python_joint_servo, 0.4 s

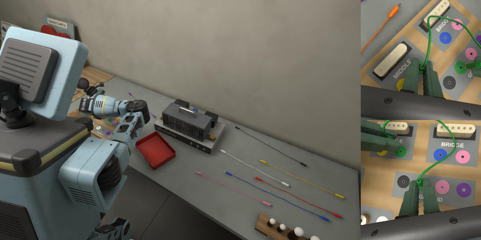R joints 102 1 -97 88 47 -83 94, 531 77 77, 57 0 -82, -1 -100 -1, 9. L joints 103 30 -97 68 117 -54 -54, 624 114 73, 11 -57 -82, -98 -18 0, 9. Torso joints 458. Base. Camera -203 -558 864, 70 16 -70, 22 -98 -1
right.servo_j([1.777, 0.015, -1.696, 1.539, 0.817, -1.443, 1.635])
right.gripper.move(0.009)
left.servo_j([1.806, 0.526, -1.691, 1.179, 2.037, -0.940, -0.939])
left.gripper.move(0.009)
torso.move(0.458)
base.move(0.000, 0.000, 0.000)

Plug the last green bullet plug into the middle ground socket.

right.servo_j([1.755, 0.010, -1.706, 1.518, 0.802, -1.423, 1.634])
right.gripper.move(0.000)
left.servo_j([1.808, 0.514, -1.731, 1.174, 2.053, -0.913, -0.945])
left.gripper.move(0.000)
